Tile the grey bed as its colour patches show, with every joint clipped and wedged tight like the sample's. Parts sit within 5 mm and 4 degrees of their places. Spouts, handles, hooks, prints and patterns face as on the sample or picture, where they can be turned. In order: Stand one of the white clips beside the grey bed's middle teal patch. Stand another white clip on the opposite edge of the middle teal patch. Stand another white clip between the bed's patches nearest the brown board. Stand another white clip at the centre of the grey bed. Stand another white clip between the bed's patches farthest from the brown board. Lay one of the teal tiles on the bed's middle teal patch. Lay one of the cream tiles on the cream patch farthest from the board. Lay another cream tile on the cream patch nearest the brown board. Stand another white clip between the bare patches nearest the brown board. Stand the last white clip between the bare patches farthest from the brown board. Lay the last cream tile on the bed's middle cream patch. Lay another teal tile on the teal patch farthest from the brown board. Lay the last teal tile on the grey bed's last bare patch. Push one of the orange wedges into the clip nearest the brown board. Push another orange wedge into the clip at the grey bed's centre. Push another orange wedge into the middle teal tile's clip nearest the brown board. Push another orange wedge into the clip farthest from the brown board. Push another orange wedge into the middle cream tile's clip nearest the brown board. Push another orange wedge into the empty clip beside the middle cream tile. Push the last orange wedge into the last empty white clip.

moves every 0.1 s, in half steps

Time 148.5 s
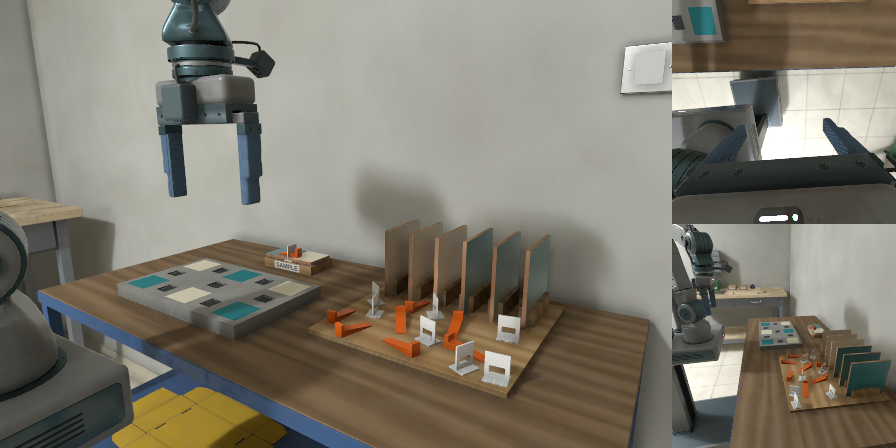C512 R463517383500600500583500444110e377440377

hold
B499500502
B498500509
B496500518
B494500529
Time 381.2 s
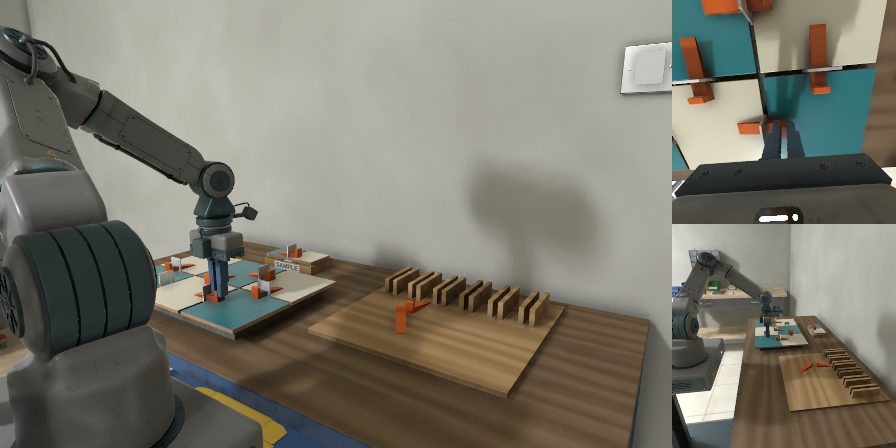C512 R439580472500600500580500440007e387477419

R467524524
hold
hold
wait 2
R479524515
R486522511504498504500
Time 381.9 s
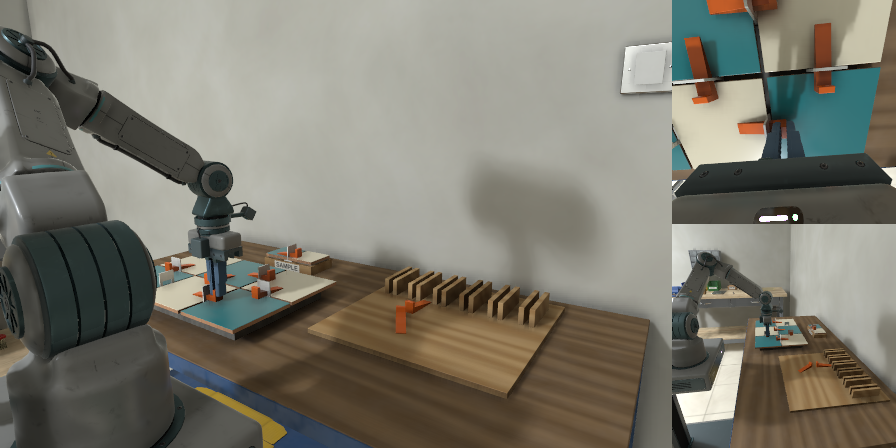C512 R438580473499600500580501440007e387477418

R491522506503498503500
R497520503501500501500
R499514501500500500500
R500508500
R499504501
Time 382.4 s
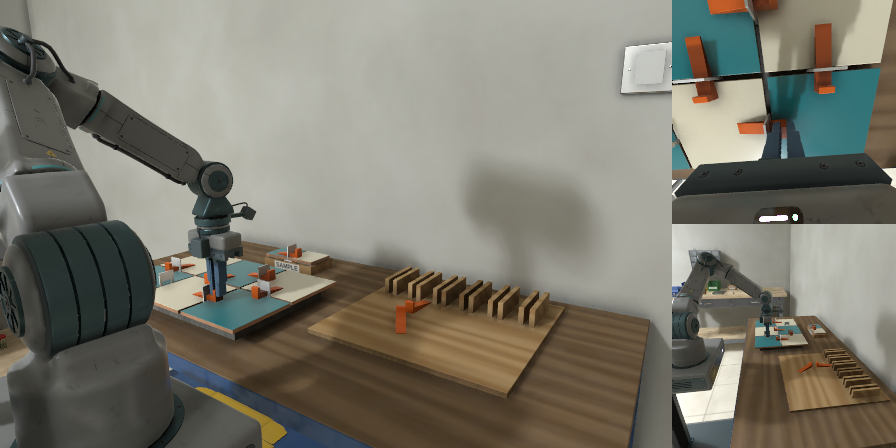C512 R438580473499600501580501440007e387476418

R500500500
hold
hold
R500500500500500500510
R500500500500500500507
hold
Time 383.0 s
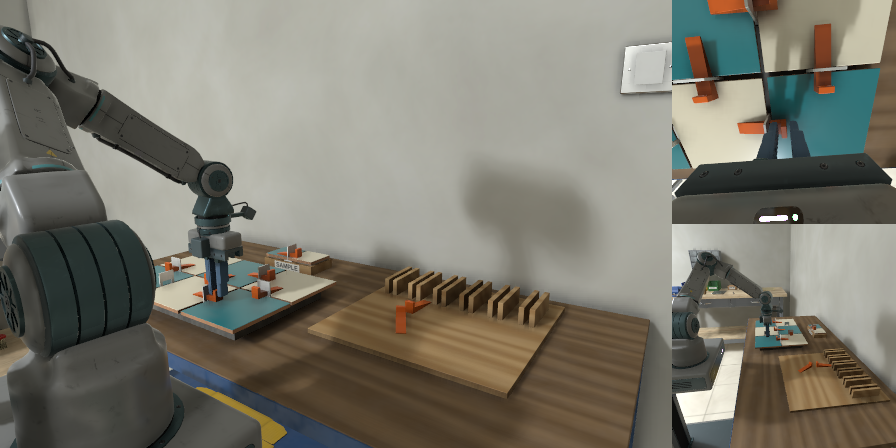C512 R438580473499600501580501440014e387476418

hold
R500494500
R500484500
R503464500501498501500
R511444497501494501500
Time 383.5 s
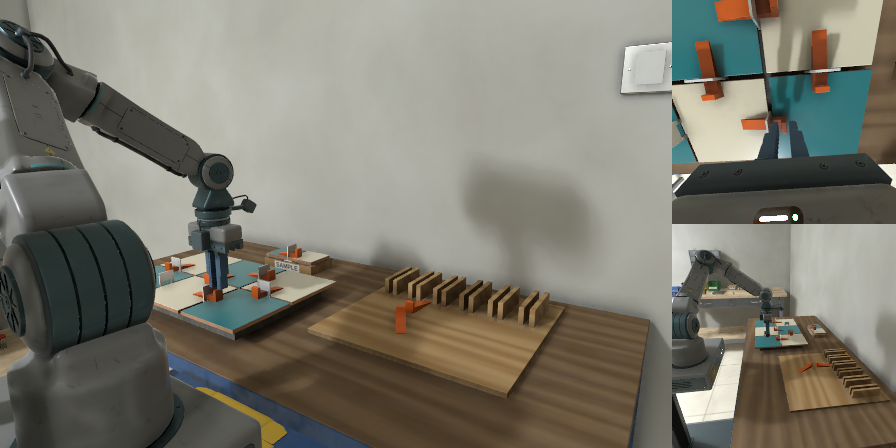C512 R439575473499600501581502441014e387474416

R533442496504480501510e523468483
R562460495508460503500
R588484493510446504500
R602500493513438504500
R605510490514434506500
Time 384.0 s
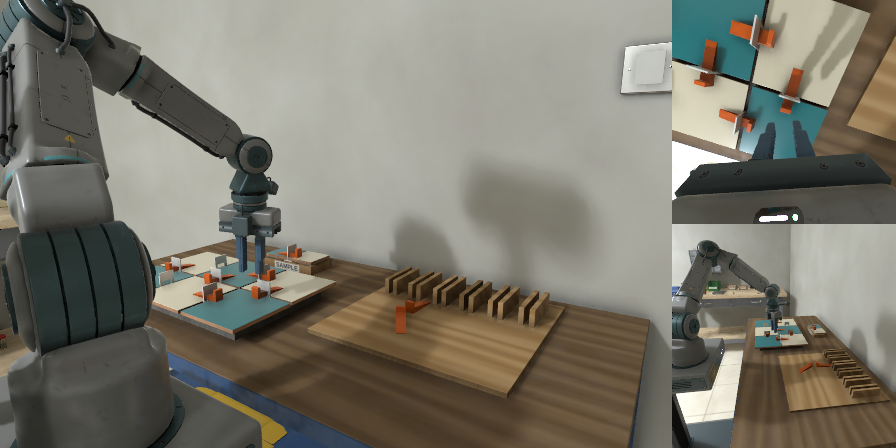C512 R459568471493599509598508480024e403465417

R606514491514432506500
R608514490516430504500
R605512490516430504500
R605512490516432504500
R606514489514432503500
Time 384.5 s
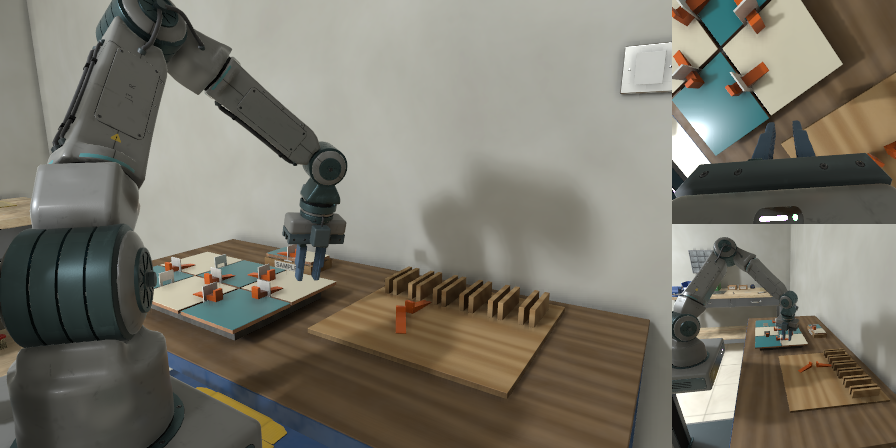C512 R487572469481597514590511543024e433463424

R606514489514432503500
R605514487514430506500
R606514486514430506500
R606514486516432504500
R599514487516438504500
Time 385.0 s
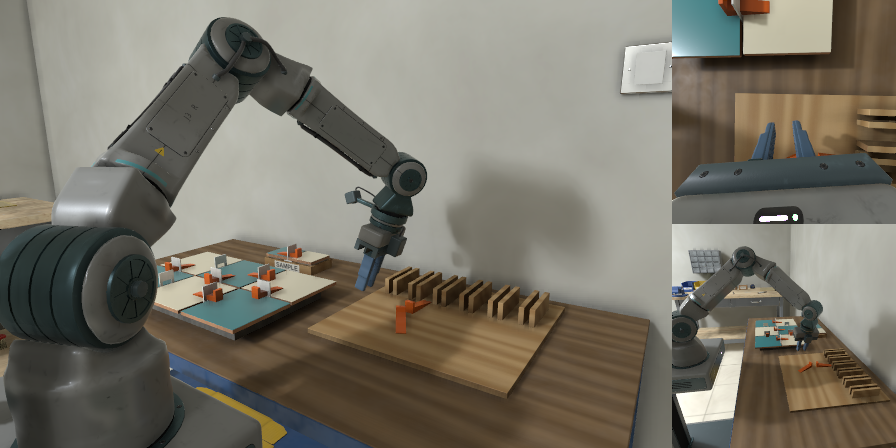C512 R515575465469594511547505588024e461473429

R586516488513444504500
R569518491510454504500
R550518494507466502500
R533518496506480500500
R517516497503488500500
